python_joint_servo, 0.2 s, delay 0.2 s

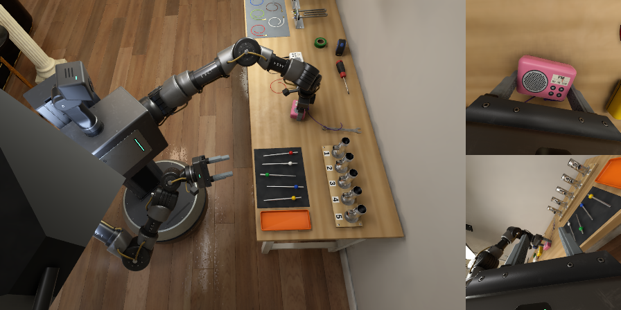R joints 58 -5 -73 115 2 -58 105, 443 247 173, 54 84 -2, 49 -33 -81, 60. L joints -44 123 8 62 -63 39 -63, 439 723 17, 0 0 -100, -49 87 0, 89. Torso joints 535. Camera 766 16 1063, -34 28 -90, 72 69 -6
right.servo_j([1.017, -0.093, -1.266, 2.013, 0.037, -1.019, 1.831])
right.gripper.move(0.060)
left.servo_j([-0.773, 2.147, 0.139, 1.085, -1.097, 0.680, -1.106])
left.gripper.move(0.089)
torso.move(0.535)

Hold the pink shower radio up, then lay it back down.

left.servo_j([-0.775, 2.146, 0.142, 1.083, -1.097, 0.680, -1.099])
left.gripper.move(0.110)
